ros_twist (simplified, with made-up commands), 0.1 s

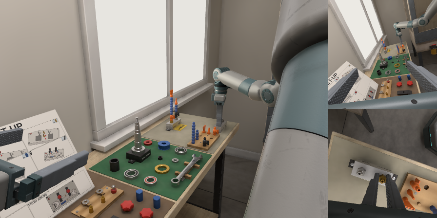R 650 -541 44, 0 0 -100, -41 91 0, 18. L 453 396 329, 46 -86 -22, -89 -42 -19, 128. Base. Camera 37 539 525, 65 -69 -31, -73 -68 -1

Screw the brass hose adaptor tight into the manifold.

right_twist: {linear: {x: 0.003, y: -0.008, z: -0.001}, angular: {x: 0.00, y: 0.00, z: 0.00}}
right_gripper: {position: 0.029}
left_twist: {linear: {x: 0.000, y: 0.000, z: 0.000}, angular: {x: 0.00, y: 0.00, z: 0.00}}
left_gripper: {position: 0.128}
cmd_vel: {linear: {x: 0.000, y: 0.000}, angular: {z: 0.00}}
